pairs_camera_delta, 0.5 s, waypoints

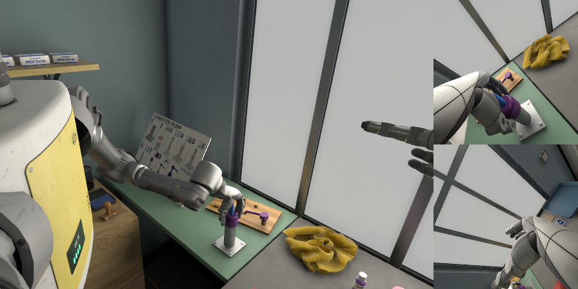R 275 -13 409, -29 -32 90, 87 31 39, 104, tips 9 -10 133, 25 112 135, 7 113 135, -11 113 131. L 48 255 950, -4 92 40, -69 27 -67, 52, tips 13 -17 134, 26 -85 136, 7 -85 136, -11 -43 71. Base. Camera 1598, 4 -91 -41

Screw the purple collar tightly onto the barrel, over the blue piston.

R: position x=+0 y=+0 z=+0 index index_x=+0 index_y=+0 index_z=+0 ring ring_x=+0 ring_y=+0 ring_z=+0 | L: position x=+0 y=+0 z=-2 rotation rx=+1.4 ry=-20.0 rz=-8.6 grip=-22 thumb thumb_x=+1 thumb_y=-11 thumb_z=-1 index index_x=+0 index_y=+8 index_z=-1 middle middle_x=+0 middle_y=+8 middle_z=-1 ring ring_x=+0 ring_y=+0 ring_z=-1 | base forward=+0 left=+0 turn_left=+0.0
